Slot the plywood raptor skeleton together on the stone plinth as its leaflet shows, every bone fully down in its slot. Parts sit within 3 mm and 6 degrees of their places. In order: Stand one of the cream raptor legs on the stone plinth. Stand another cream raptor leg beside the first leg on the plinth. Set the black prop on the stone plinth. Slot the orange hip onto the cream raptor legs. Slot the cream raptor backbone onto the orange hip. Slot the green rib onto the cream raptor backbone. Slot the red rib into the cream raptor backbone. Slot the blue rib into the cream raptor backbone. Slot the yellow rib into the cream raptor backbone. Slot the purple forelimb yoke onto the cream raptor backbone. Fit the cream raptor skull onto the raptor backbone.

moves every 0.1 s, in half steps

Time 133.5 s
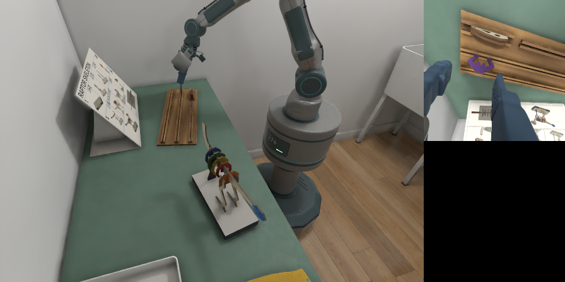C542 R463638513467594491503492400070e564529498

R503496497
hold
hold
R502502499
R502508499
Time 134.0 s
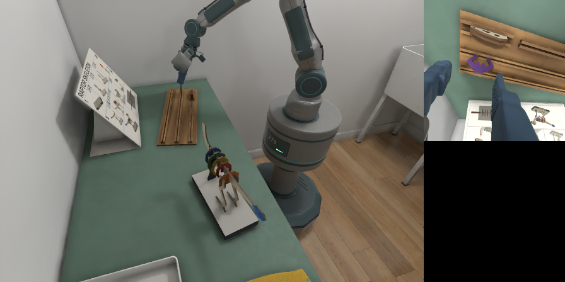C542 R463638513467594491503492400070e564529498

R502520499
R502530499
R504534499
R504534501
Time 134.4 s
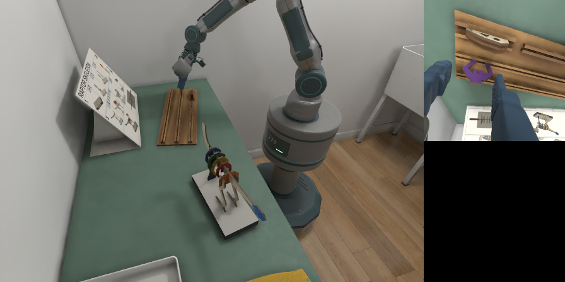C542 R463644513467594491503492400070e561531499

R502528501500500500500
R502522501
R502514499
R504506499
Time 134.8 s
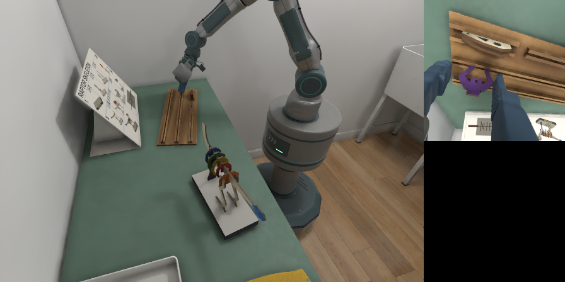C542 R463650513467594491503492400070e559533500

hold
R502498501
R502496501500500500485
R502496499
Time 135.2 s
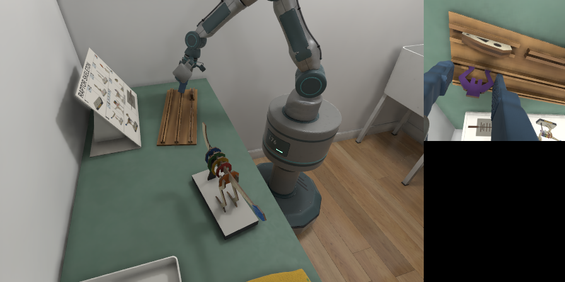C542 R463650513467594491503492400067e558533500

hold
R502498499
hold
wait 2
R502486499
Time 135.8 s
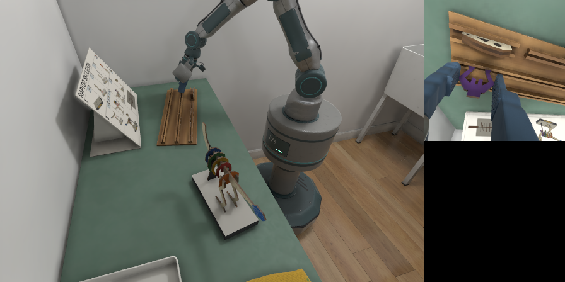C542 R463650513467594491503492400058e558533500

R502472499
R503450497500496500500
R506430492500492500500
R511418472500484500500
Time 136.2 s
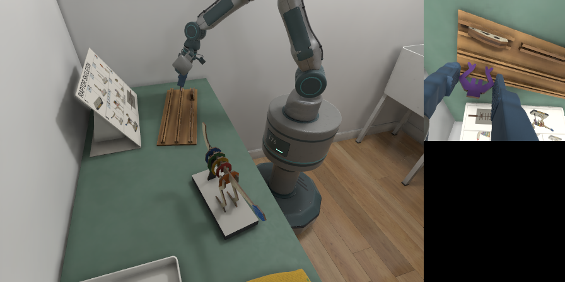C542 R463641513467594490506492401058e563530498

R517414448500476500500
R526422425500470500500
R531432413500468500500
R533444405499464498500
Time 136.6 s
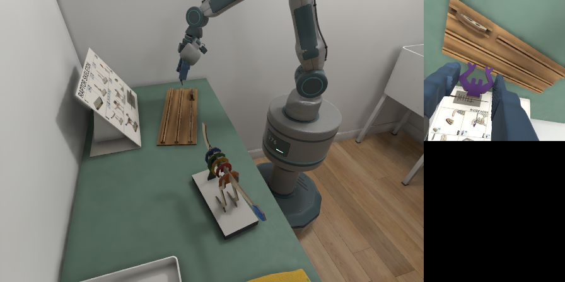C542 R469623496470594484529493405058e573525493

R534450402499462498500
R534456400498462499500
R534460402498462499500
R533464405499462498500
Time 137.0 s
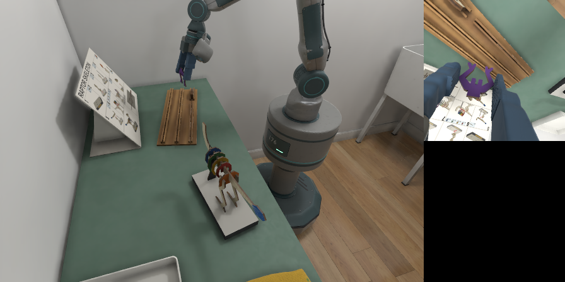C542 R475615478475594477551493414058e580523488

R531464407499462498500
R532464409498462501500
R532464411498460501500
R532466411498460499500
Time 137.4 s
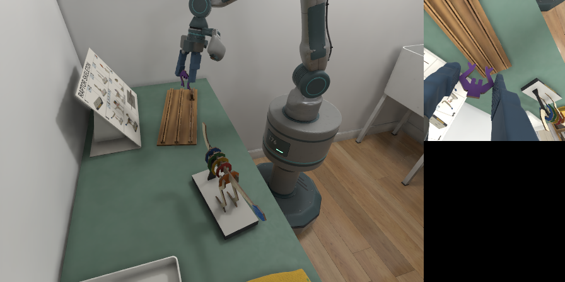C542 R481608459483594472573493432058e583522484

R530466411498462499500
R531466413499462498500
R531466413499462498500
R531468413498462499500
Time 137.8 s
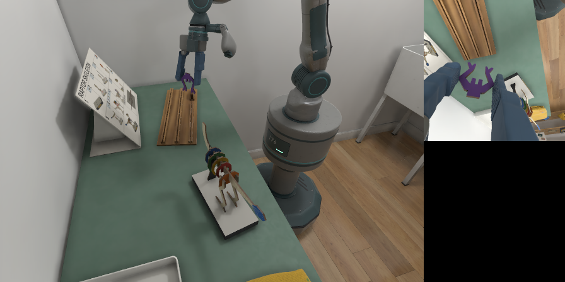C542 R487601441492595469589492455058e583522481

R531466413498462501500
R531466413498462501500
R533466413499462498500
R532464411499462498500
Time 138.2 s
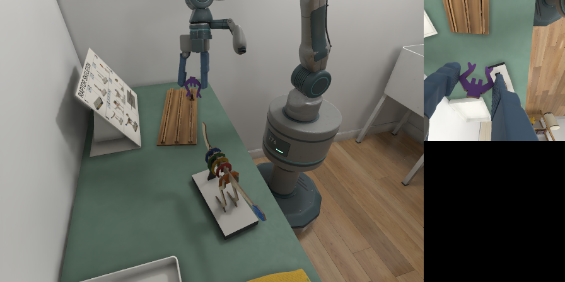C542 R494594420503595468599492485058e581523476

R534464408498460499500
R535468404498462501500
R536476402500462500500
R536492402499464498500
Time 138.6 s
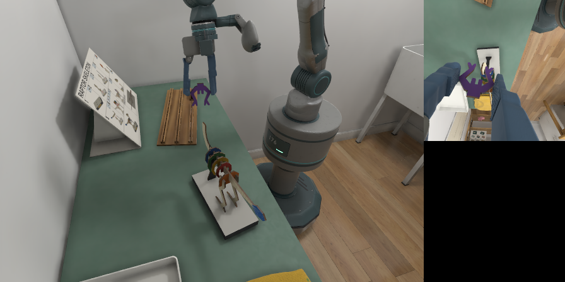C542 R501588402510595470599492510058e576525468

R533512406498466499500
R526542425498470499500
R521566447498474501500
R512586474498476501500
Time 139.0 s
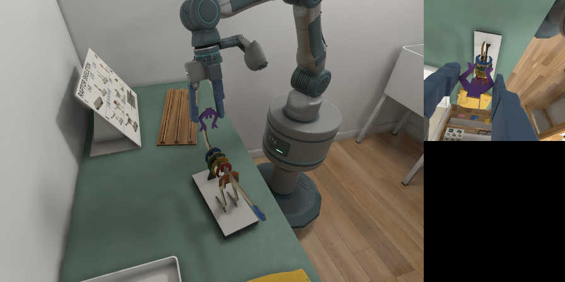C542 R506599384518595474593492535058e571530458

R506592492498478499500
R502584501499486498500
R501566502500494500500
R503542503
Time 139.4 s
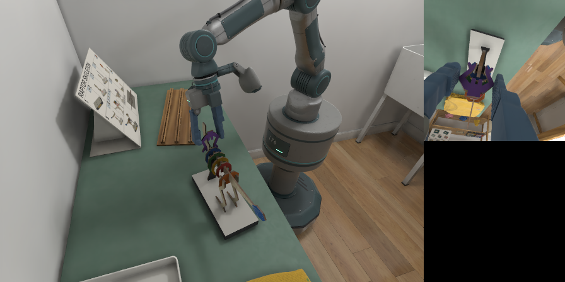C542 R507616384521594475590491543058e567533455

R503524503
R501508502
R501502502
hold
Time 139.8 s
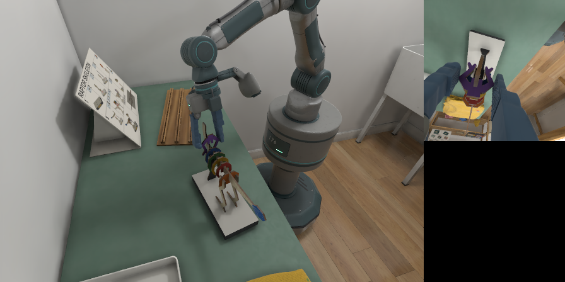C542 R507618384521595475590491543058e567533455

hold
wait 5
R501500504
R501506504498500501500
R502508501
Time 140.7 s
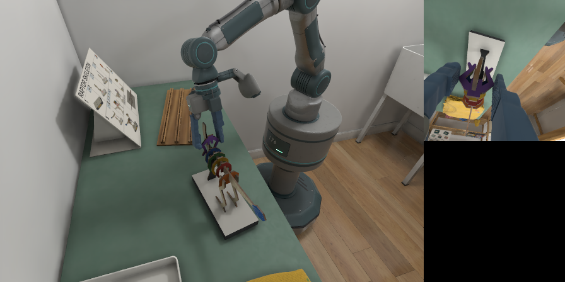C542 R507619384521594475590491543058e567533455

R502508501
R500508500498498501500
R501510502
R501510502500500500500
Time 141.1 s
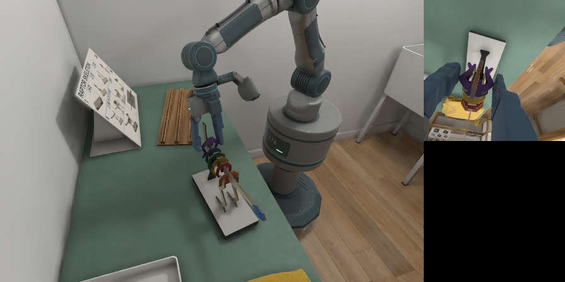C542 R506621384521594474590492544058e566533455

R502508501
R502508501
R502510501
R501510502
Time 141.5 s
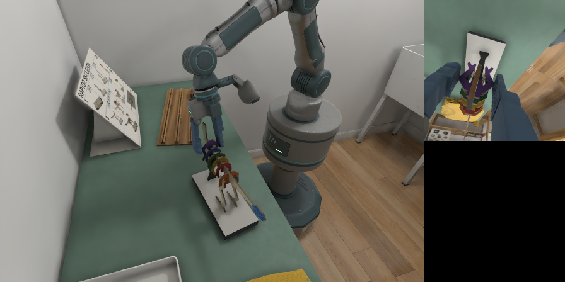C542 R507624384521594474590492543058e566534455

R501508502
R502508501
R502508501
R502508499
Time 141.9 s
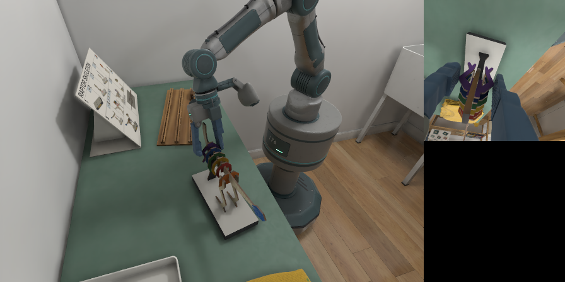C542 R507626384521594474590492543058e565534454

R501506502
R502504501
hold
hold
R501500502500500500509
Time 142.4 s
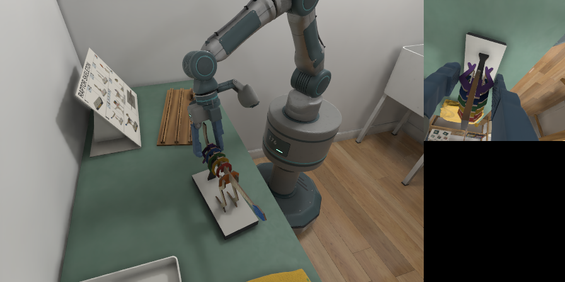C542 R507627384521594474590492543058e565534454

hold
hold
hold
hold
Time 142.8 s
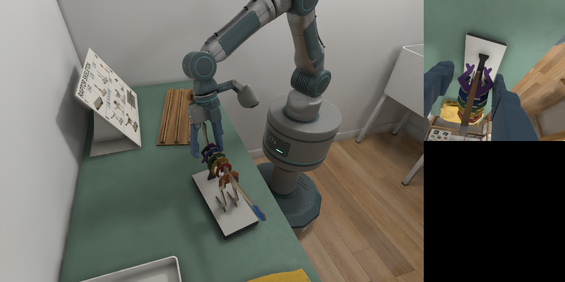C542 R506627384521594474590492543067e565534454

hold
R502496499
R502494501
R502486501
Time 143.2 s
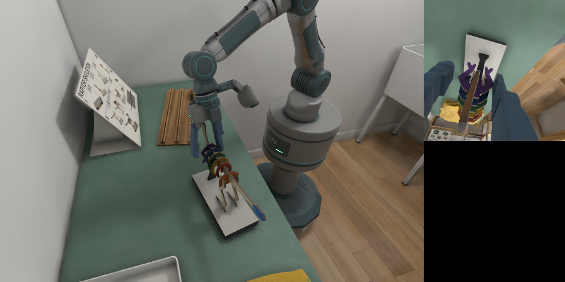C542 R507627384521594474590492543067e565534454

R503474503
R501450502
R501430502500500500460
R501412502500500500460
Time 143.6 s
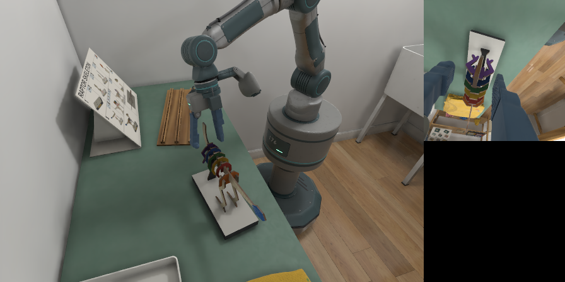C542 R507616384521594474590492543059e567532456

R502408506500502500460
R497422519500502500475
R494444539500504500500
R487470568500506500500
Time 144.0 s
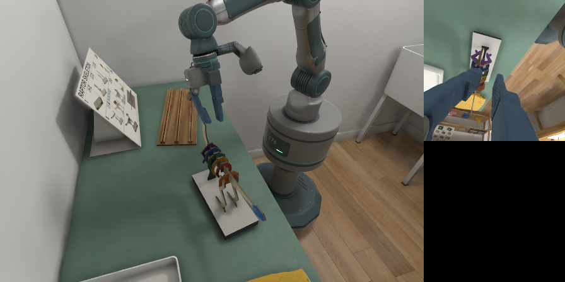C542 R506602388520594474591492542023e570530459

R483490591501506502500
R480510605499506502500
R480522606501508502500
R480530605501510502500
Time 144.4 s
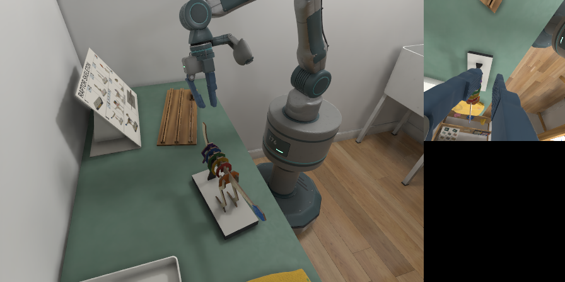C542 R501604412517594472593494536023e574526469

R481534602501510502500
R481536602502510501500
R480536605503510503500
R479536603503510503500
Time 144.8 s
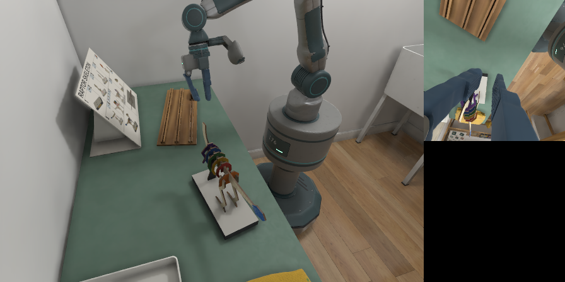C542 R497611431514594470595495530023e575525476

R481536602503510503500
R481536602502510501500
R479536603501510502500
R479536603501510504500
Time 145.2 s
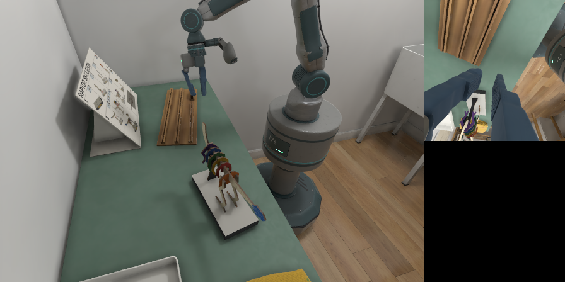C542 R492620455510594469598497522023e573525482

R481536602503512503500
R481534600503512503500
R481536600503510503500
R481536602502510501500
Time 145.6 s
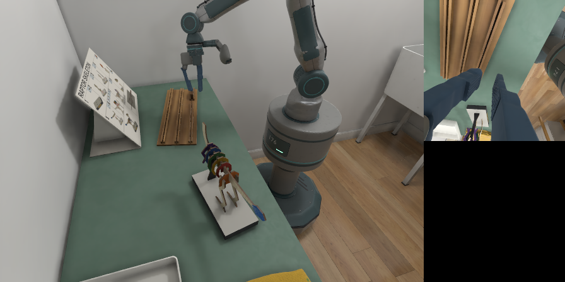C542 R487628477506595469599498514023e570526489

R481536602502510501500
R479536601501508504500
R481538600501508504500
R482538596502508501500
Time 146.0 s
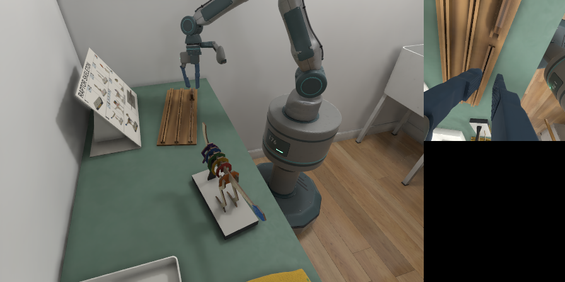C542 R483637499503595468600500507023e563530497

R482536588502508501500
R486534572
R489530554502504501500
R496524532
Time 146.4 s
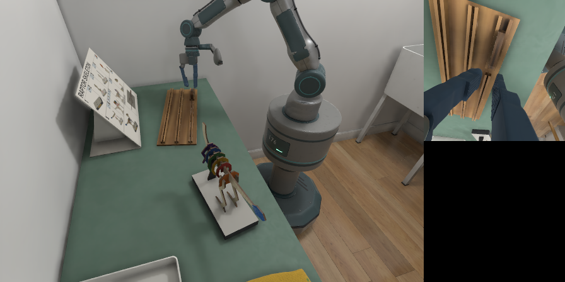C542 R479644513501595468600500504023e557535505

R500514515
R501506504
hold
hold
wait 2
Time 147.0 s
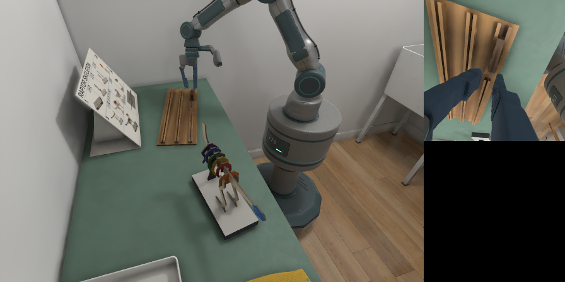C542 R479646514501595469600500504023e555536506

hold
R503496497
hold
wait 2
R502504499
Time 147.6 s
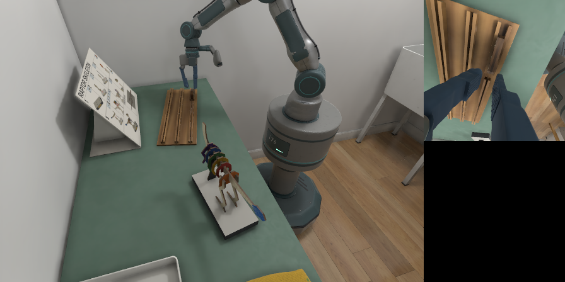C542 R479645514501595469600500504023e556536506

R502512499
R502522499
R500528500
R500530500
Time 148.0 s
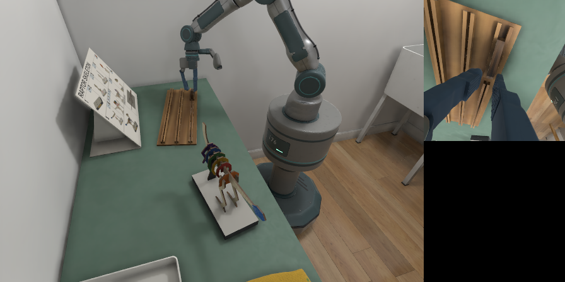C542 R479650514501595469600500504023e553537507

R500526500
R500516500
R500508500
hold
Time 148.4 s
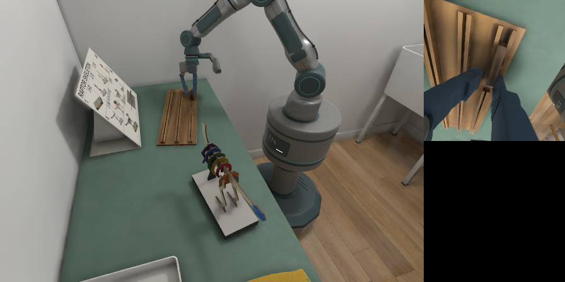C542 R478655514501595469600500504023e551539507

hold
R502498499500500500477
hold
hold
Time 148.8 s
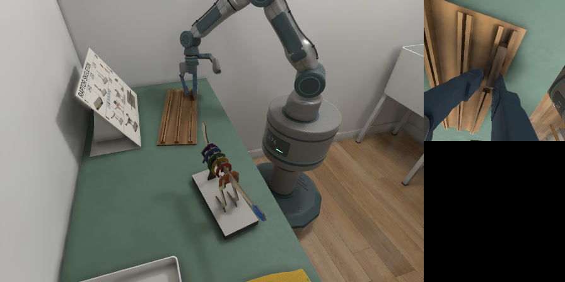C542 R478655514501595469600500504014e551539507

hold
hold
hold
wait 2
R504488499
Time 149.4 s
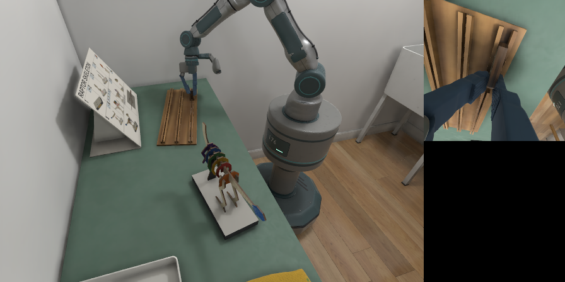C542 R478655514501595469600500504011e551539507

R504474499
R502454499
R503436495499498502500
R506422476499496504500
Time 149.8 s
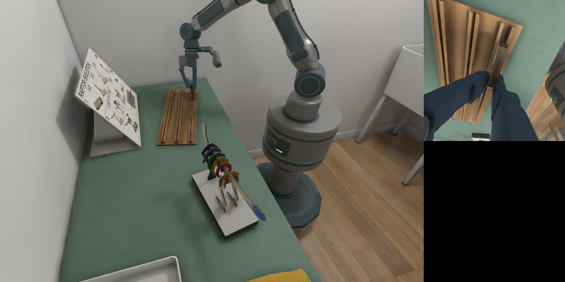C542 R479645513500595469600501505011e555536506

R511420454499494504500
R513426430498492507500
R515438417498492507500
R519448408498492507500
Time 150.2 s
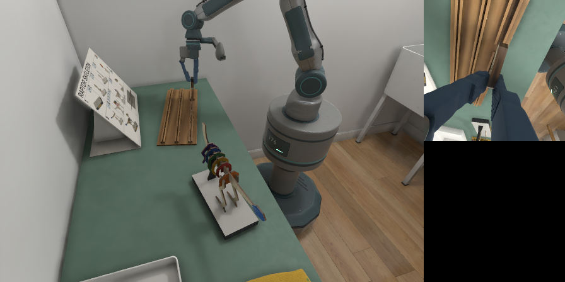C542 R481630498498595468599506510011e565529498

R520454402496492507500
R519460400496490509500
R519464400496490509500
R521466399496490509500
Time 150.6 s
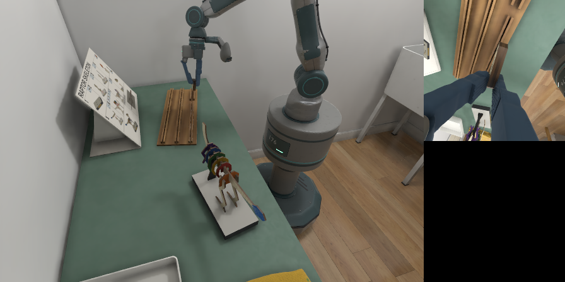C542 R485623477494594467598512516011e574524490

R521468399494490510500
R521466397495488512500
R519466398497488511500
R519466398496490509500
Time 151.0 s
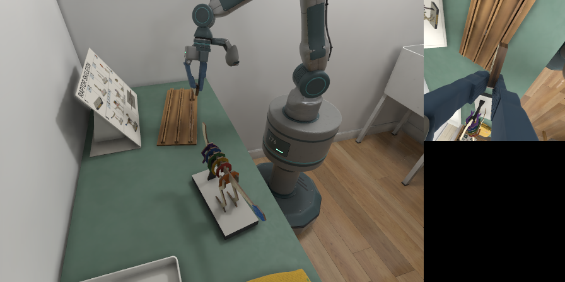C542 R489616455489593464595520524011e583522485

R521468397496490509500
R521468399495490512500
R521466397495488512500
R519466398496488509500
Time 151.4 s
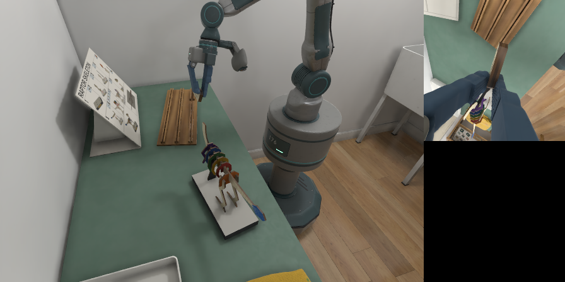C542 R493609433485591461591528531011e589520481

R519466398496490509500
R519468398496492509500
R519468398496490509500
R519470398496490507500
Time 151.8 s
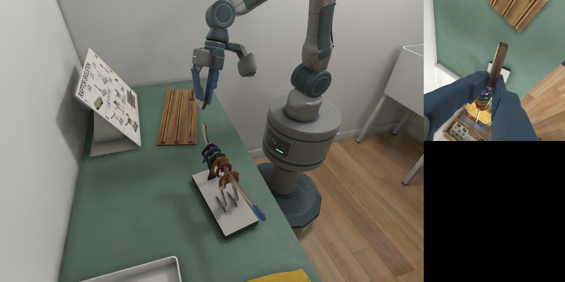C542 R496603411482589459587534536011e591520478

R518472402496492507500
R518476411496494507500
R515480422497494505500
R511490441497496503500
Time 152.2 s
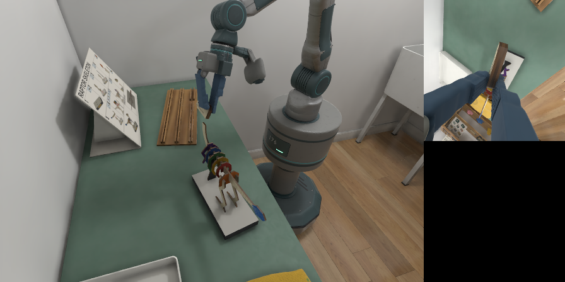C542 R500599393480588457584538540011e589521473

R508500459
R505506478499498502500
R502508493
R502506501
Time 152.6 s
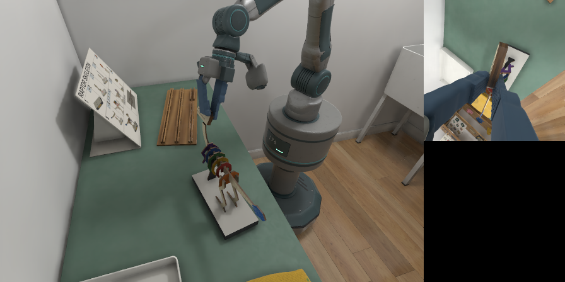C542 R500601389480588456583539540011e588522471

hold
hold
R501498502
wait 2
R501498504
hold
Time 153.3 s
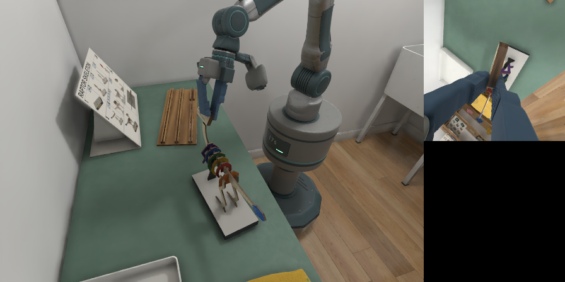C542 R500601389480588456583539540011e588522471

hold
hold
R501502502
R500506500
R500506500
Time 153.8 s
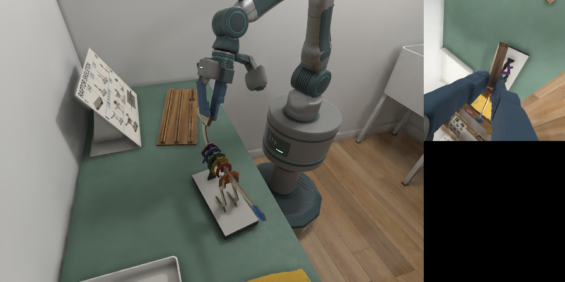C542 R500602389480588456583539540011e588522471

hold
R501500502
R500500500
R498500501
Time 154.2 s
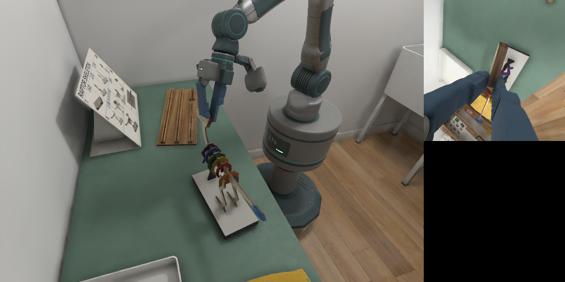C542 R500603389480588456583539540011e587522471

R498498501
R498498501
R498498499501500498500
R498498499507500486500
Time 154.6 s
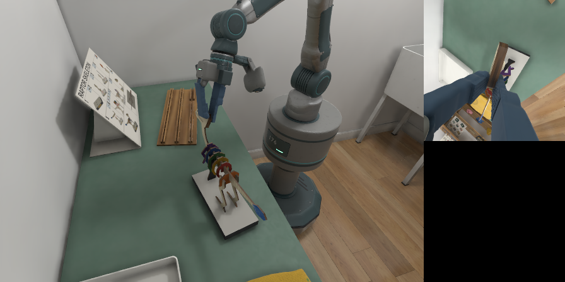C542 R499603389480588456583539540011e586522470

R498496499514500474500
R496498499516500467500
R498498499516500467500
R500498500515500469500
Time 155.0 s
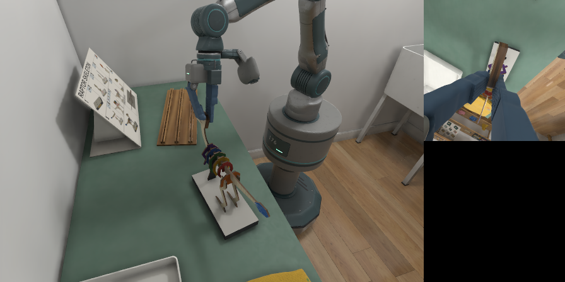C542 R498603388500594466589515543011e575527463

R500498500512500474500
R501502502508500481500
R502502501505500488500
R504502501502500493500
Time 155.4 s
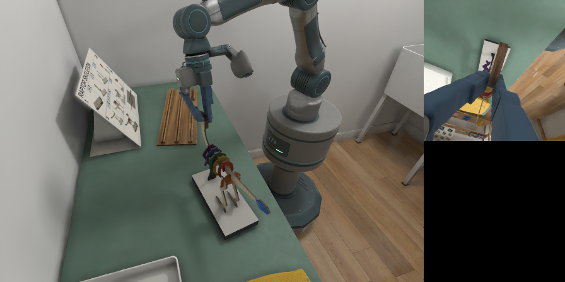C542 R498603388513595472590500543011e567531458

hold
hold
hold
R502492499
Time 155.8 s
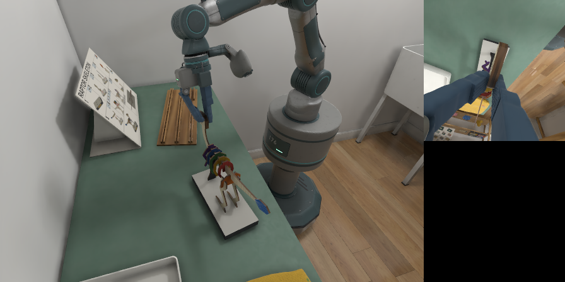C542 R498603388515595473590498543011e567532458

R502486501
R504486501496500509500
R507492502492500519500
R509494504488500526500
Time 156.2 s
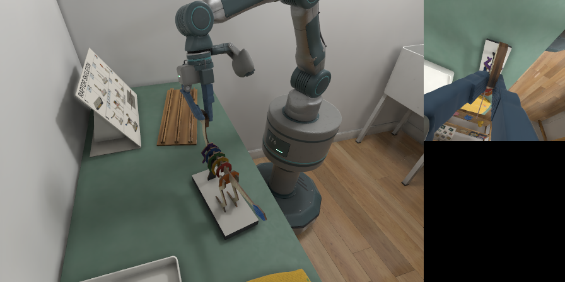C542 R498601388509595471590505543011e571529460

R507496504485500529500
R507498504485500529500
R507498504487500528500
R505496505490500523500
